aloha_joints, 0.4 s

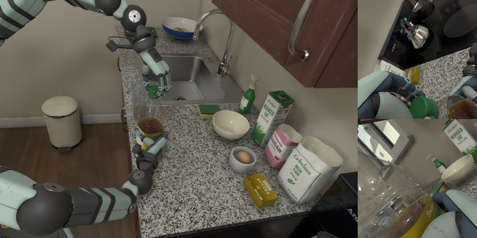R joints 81 29 52 70 -48 -20 11, 586 -7 117, -23 97 8, 97 23 -1, 74, tips 14 -3 104, 17 87 104, 3 79 106, -10 82 104. L joints 133 9 56 70 37 -35 -55, 587 -11 271, -1 0 -100, -67 74 0, 28, tips 14 -19 104, 18 -59 105, 3 -61 105, -11 -54 102. Torso joints 769. Camera 461 -630 680, 26 74 -62, 96 -23 13
[2.315, 0.158, 0.979, 1.228, 0.639, -0.602, -0.952, 0.35, 0.014, -0.019, 0.104, 0.018, -0.059, 0.105, 0.003, -0.061, 0.105, -0.011, -0.054, 0.102, 1.422, 0.505, 0.902, 1.216, -0.843, -0.349, 0.192, 0.92, 0.014, -0.003, 0.104, 0.017, 0.087, 0.104, 0.003, 0.079, 0.106, -0.010, 0.082, 0.104, 0.769]

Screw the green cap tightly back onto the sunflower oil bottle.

[2.275, 0.153, 0.935, 1.126, 0.515, -0.801, -1.159, 0.16, 0.015, -0.040, 0.098, 0.017, -0.045, 0.101, 0.004, -0.052, 0.102, -0.011, -0.054, 0.102, 1.419, 0.499, 0.904, 1.213, -0.839, -0.353, 0.199, 0.73, 0.019, 0.033, 0.102, 0.016, 0.067, 0.108, 0.003, 0.065, 0.104, -0.010, 0.082, 0.104, 0.768]
